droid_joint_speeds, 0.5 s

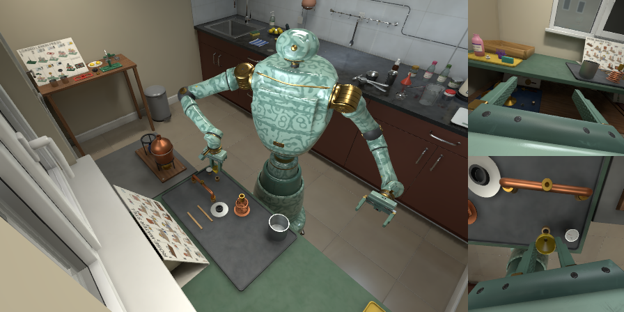R joints 69 59 -91 121 91 -92 -86, 366 -252 107, 2 0 -100, -2 -100 0, 36. L joints -33 28 31 80 -49 67 -142, 290 498 86, 95 -31 -7, -31 -95 -5, 110. Torso joints 358. Base. Camera 1117 286 1058, -63 -36 -69, -48 88 -2

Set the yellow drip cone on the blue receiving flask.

[0.17, 0.32, 0.13, -0.05, 0.33, -0.07, -0.15, 0.70, 0.00, 0.00, 0.00, 0.00, 0.00, 0.00, 0.00, 0.00, 0.000, 0.000, 0.000, 0.000]
